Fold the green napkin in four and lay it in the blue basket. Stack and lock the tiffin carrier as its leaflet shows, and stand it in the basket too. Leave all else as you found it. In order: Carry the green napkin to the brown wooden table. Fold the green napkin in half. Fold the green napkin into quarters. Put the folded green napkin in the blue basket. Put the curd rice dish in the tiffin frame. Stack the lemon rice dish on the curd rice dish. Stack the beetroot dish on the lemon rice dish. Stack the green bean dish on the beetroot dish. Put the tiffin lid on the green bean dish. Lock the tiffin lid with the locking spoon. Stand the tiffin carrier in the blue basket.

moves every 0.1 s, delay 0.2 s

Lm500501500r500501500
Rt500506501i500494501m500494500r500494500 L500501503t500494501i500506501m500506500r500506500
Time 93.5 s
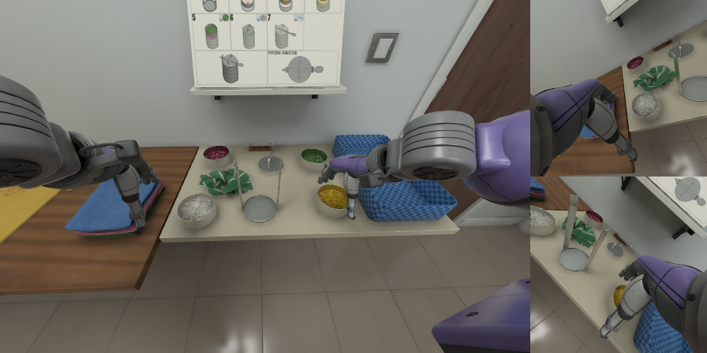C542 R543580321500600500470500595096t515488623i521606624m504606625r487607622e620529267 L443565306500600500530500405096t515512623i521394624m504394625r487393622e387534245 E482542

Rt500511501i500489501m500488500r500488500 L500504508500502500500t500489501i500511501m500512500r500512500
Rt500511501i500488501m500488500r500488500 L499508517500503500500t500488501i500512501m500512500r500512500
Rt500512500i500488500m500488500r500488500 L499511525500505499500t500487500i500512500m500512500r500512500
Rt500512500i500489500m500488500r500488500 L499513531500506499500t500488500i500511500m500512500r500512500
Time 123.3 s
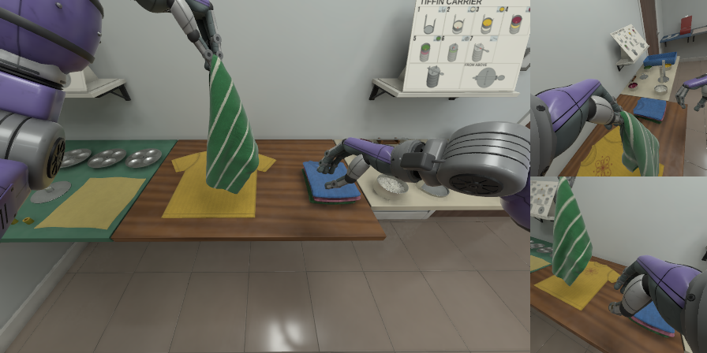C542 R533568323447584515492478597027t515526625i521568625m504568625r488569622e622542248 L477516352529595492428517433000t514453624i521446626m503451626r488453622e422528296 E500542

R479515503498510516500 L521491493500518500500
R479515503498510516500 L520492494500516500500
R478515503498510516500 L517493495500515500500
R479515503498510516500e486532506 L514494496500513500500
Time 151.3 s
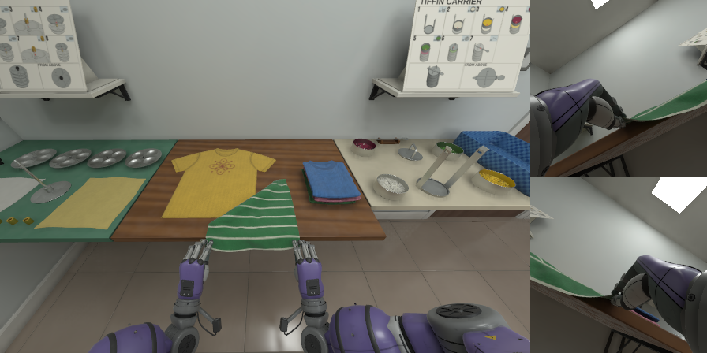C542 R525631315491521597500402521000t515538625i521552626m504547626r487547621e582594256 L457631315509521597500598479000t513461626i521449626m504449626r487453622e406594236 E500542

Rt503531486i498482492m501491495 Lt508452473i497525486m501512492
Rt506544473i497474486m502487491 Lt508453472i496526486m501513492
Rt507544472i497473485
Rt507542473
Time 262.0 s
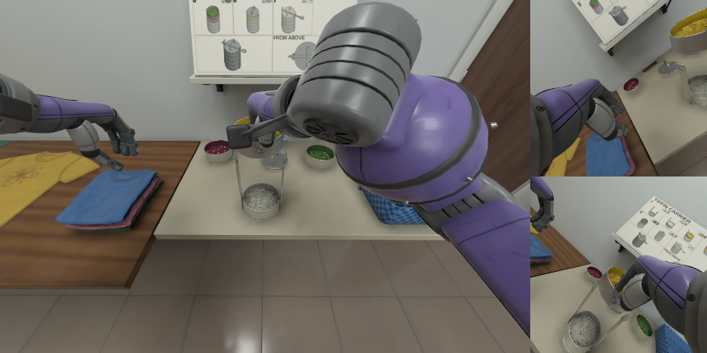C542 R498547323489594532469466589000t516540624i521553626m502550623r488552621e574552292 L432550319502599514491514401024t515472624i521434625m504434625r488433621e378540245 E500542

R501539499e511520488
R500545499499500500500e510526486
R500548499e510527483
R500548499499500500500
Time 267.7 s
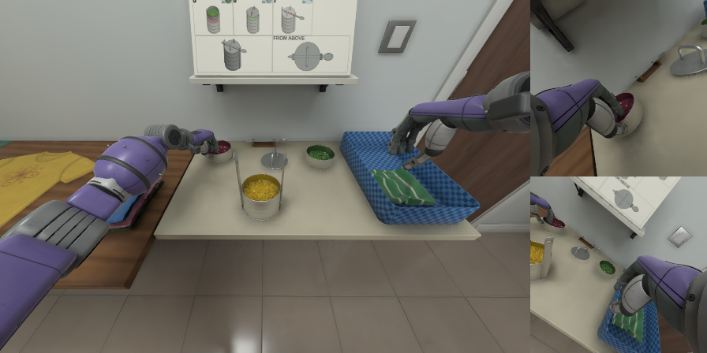C542 R567550319499599514491486599024t515527625i521566625m504566625r487567622e620545248 L450600392511595529467531411013t515468625i521440626m504440626r488438621e420565285 E500542

Lt500495500i500506500m500506500r500504500
Lt500500499i500506499m500506499r500505500
Lt500494498m500501499r500508500
Lt502478491i499511495m500504497r500508500
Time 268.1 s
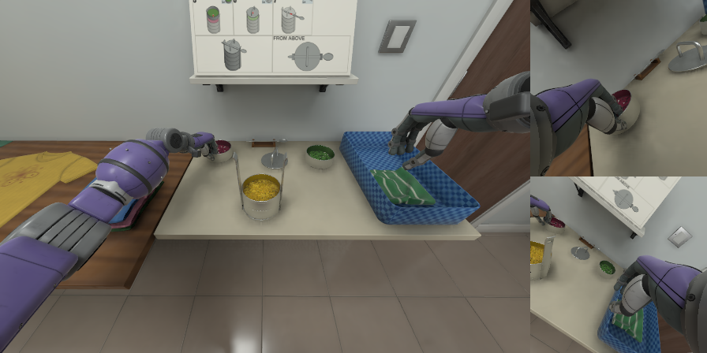C542 R567550319499599514491486599024t515527625i521566625m504566625r487567622e620545248 L450600392511595529467531411002t515463625i521446626m504447626r488443621e420565284 E500542

Lt505463481i498519490m501508495r501508498
Lt504466483i498518491m500507496
Lt503471486i498518491r501507497
L500498500r500506497
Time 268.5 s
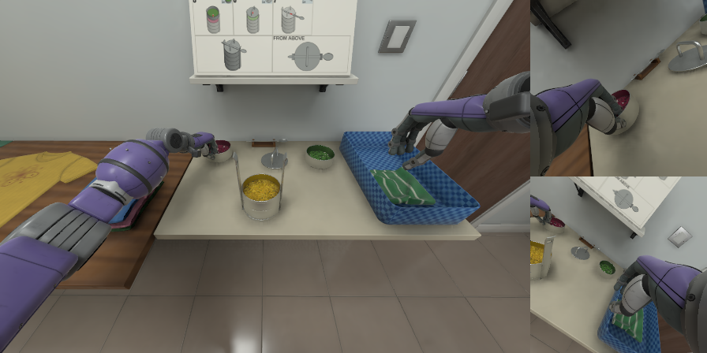C542 R567550319499599514491486599024t515527625i521566625m504566625r487567622e620545248 L450601392511595529467531411000t516460623i521447625m505449624r488447622e420565284 E500542

L501490499502500499500t502472486
L502481496504500498500
L508473486504500498500
L516467476e479500488
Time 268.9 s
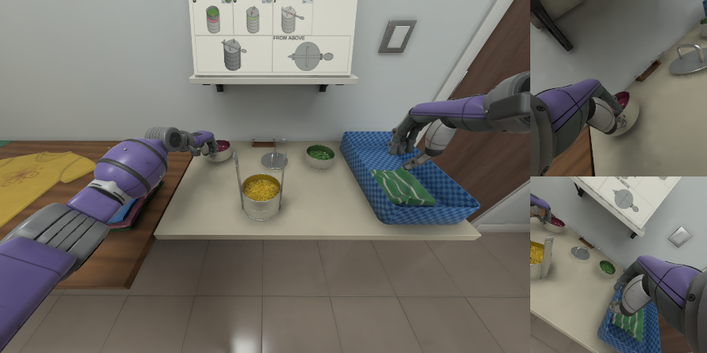C542 R567550319499599514491486599024t515527625i521566625m504566625r487567622e620545248 L451597391512594532468534412000t517460624i523447626m503450623r487448622e418565283 E500542

L520463470t502468483i496521489m501506497r501506497
L521463469t503465480i496524487m501507496r502507497
L522463468t504461477i496526486m501508496r502508496
L521463468
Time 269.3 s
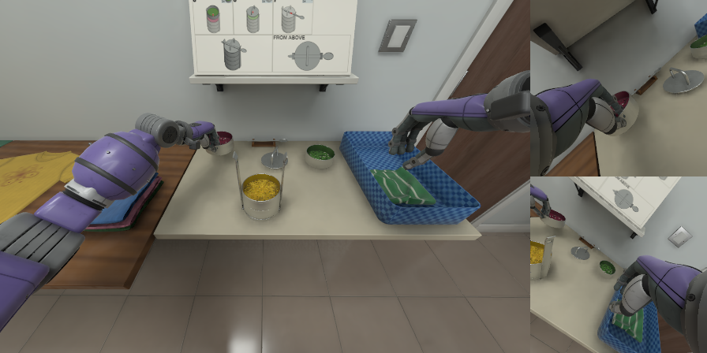C542 R567550319499599514491486599024t515527625i521566625m504566625r487567622e620545248 L458582380513593534468536412000t517460623i522446625m504450623r487448622e411565279 E500542

L522463468501501500500t503463478r501506497
L521463468i498527485m502508495
L522464468
L523464467
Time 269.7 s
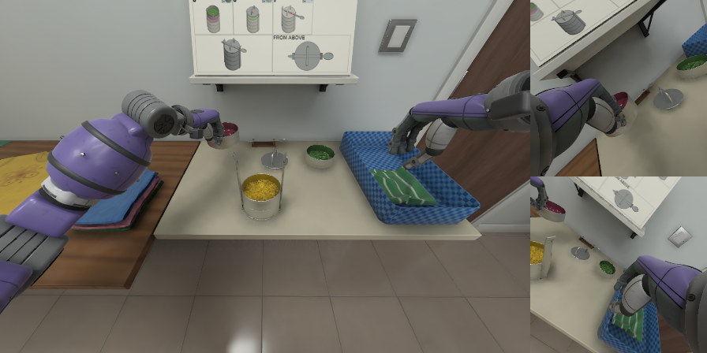C542 R567550319499599514491486599024t515527625i521566625m504566625r487567622e620545248 L467566366513593535468537413000t517459623i521446626m504450623r488449621e408563278 E500542

L524465466
L524465466
L524466465e507484512
L524469465e509483513
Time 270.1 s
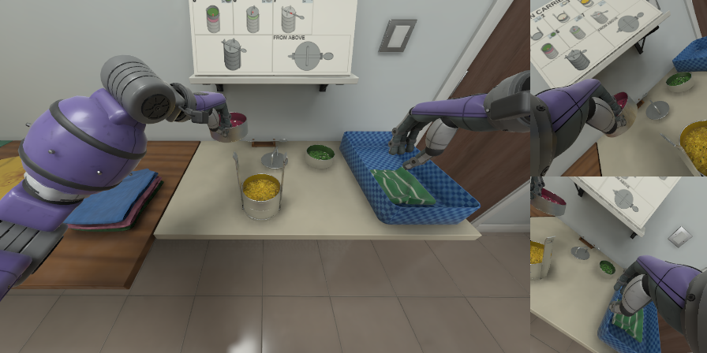C542 R567550319499599514491486599024t515527625i521566625m504566625r487567622e620545248 L477552352513593535468537413000t517458623i521446626m506450623r488449621e410559281 E500542

L526473462500501499500
L528481462t502464479
L529493462
L528505463
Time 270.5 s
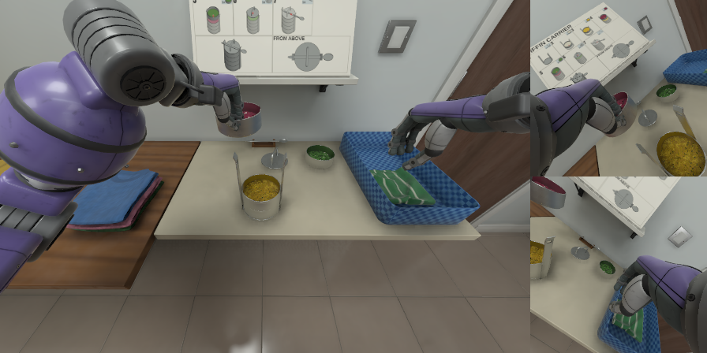C542 R567550319499599514491486599024t515527625i521566625m504566625r487567622e620545248 L488541336514593535467537413000t517458623i521446626m506450623r488449621e415553287 E500542

L521511472
L514512482
L507507492
hold
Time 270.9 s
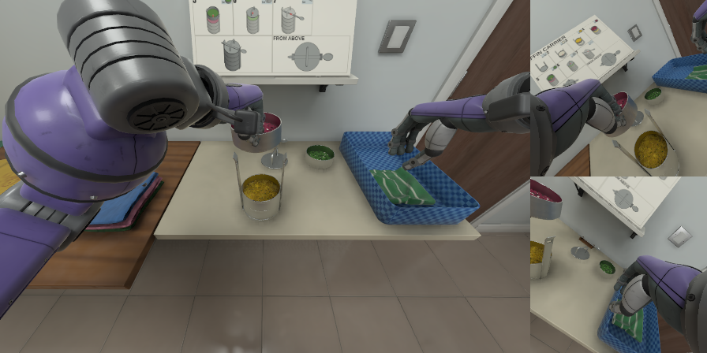C542 R567550319499599514491486599024t515527625i521566625m504566625r487567622e620545248 L497545324514593535467537413000t517459623i520446626m506450623r488449621e422555290 E500542

Lt501464479r501506497
hold
L500499500501500500500
hold
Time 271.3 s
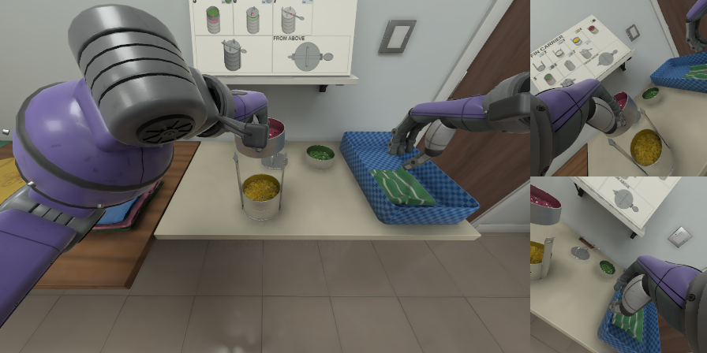C542 R567550319499599514491486599024t515527625i521566625m504566625r487567622e620545248 L497545323514593534467537413000t517459623i520446626m506450623r489449621e422555290 E500542

L500500500
L500501500
L500508500499500503500t500465480
L501516499499500505500
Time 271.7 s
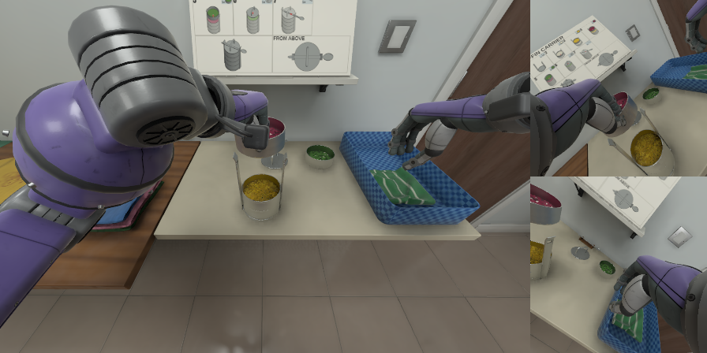C542 R567550319499599514491486599024t515527625i521566625m504566625r487567622e620545248 L497545323514593535467538413000t517459623i520446626m506450623r489449621e422555290 E500542

L501525499499500504500
L501531499
L500538499499500500500e488521486
L500544499498500500500e487522483
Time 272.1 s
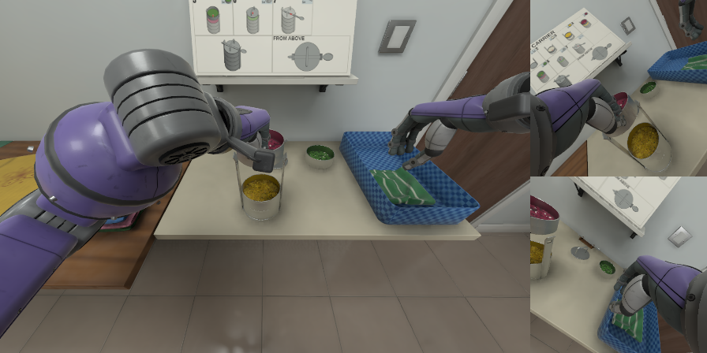C542 R567550319499599514491486599024t515527625i521566625m504566625r487567622e620545248 L498556323509594533465534413000t517459623i520446626m506450623r489449621e421560288 E500542

L499543499498500500500
L500539499
L500527499499500500500
L500516500
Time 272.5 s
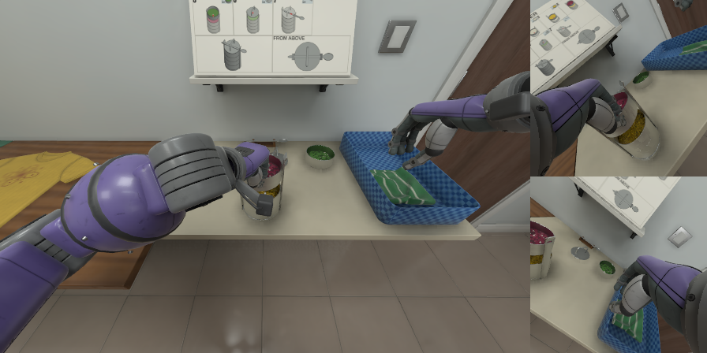C542 R567550319499599514491486599024t515527625i521566625m504566625r487567622e620545248 L498574323509595531465532412000t517459623i520446626m506450623r489449621e417569280 E500542

L500508501501500500500
L500506502
L500505501503500500500
L500506500505500500500
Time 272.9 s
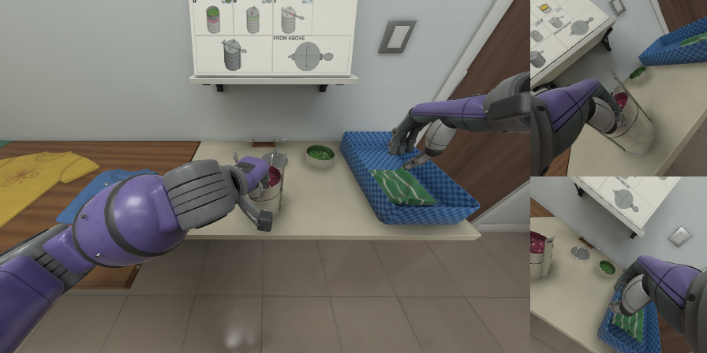C542 R567550319499599514491486599024t515527625i521566625m504566625r487567622e620545248 L498579323509595531465532412000t517459623i520446626m506450623r489449621e416572278 E500542

Lt499466480i498528484r500506496
hold
hold
L500502500t498473487i498521490m499506497r501505498
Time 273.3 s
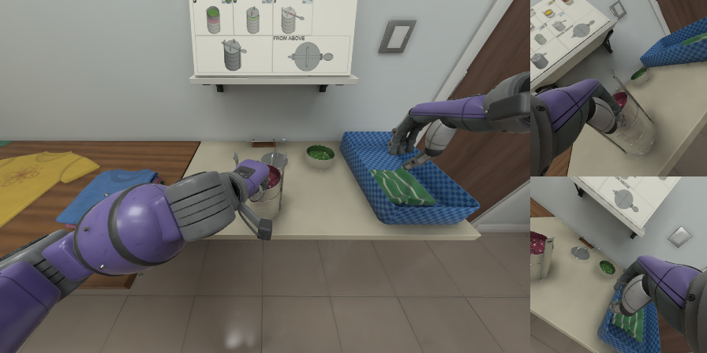C542 R567550319499599514491486599024t515527625i521566625m504566625r487567622e620545248 L498580323509593535466536413000t517459623i521446626m506450623r488450621e415573277 E500542

Lt499490496i499508497m500502499r501502499
Lt500501500i499500500m500499500r501500500
Lt500501500i499499500r500499500
Lt500502500i500499500m500498500r500498500
